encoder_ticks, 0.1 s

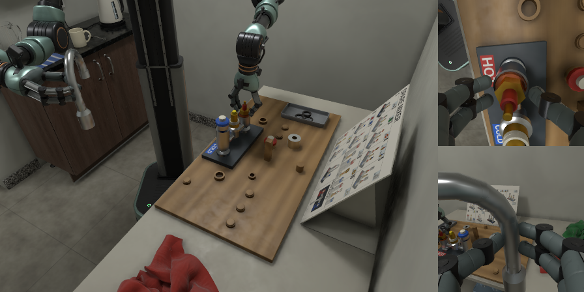R joints 30 3 74 81 -85 14, 605 -31 368, 14 97 -17, 99 -15 0, 13, tips 0 -15 144, 12 15 145, -12 14 145. L joints -25 45 115 43 -84 -110, 304 382 119, -2 -4 -100, 60 80 -5, 39, tips 0 28 145, 12 -29 146, -12 -27 147. Torso joints 930. Base. Camera 1230 348 717, -77 -5 -64, -4 100 -3
2386,2082,2885,2972,1080,2210,13,0,-15,144,12,15,145,-12,14,145,1769,2561,3353,2537,1091,798,39,0,28,145,12,-29,146,-12,-27,147,930,0,0,2048

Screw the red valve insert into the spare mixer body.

2386,2082,2886,2972,1080,2212,0,0,16,125,12,-14,131,-12,-15,130,1752,2578,3359,2545,1122,1125,40,0,29,145,12,-29,147,-12,-27,146,930,0,0,2048
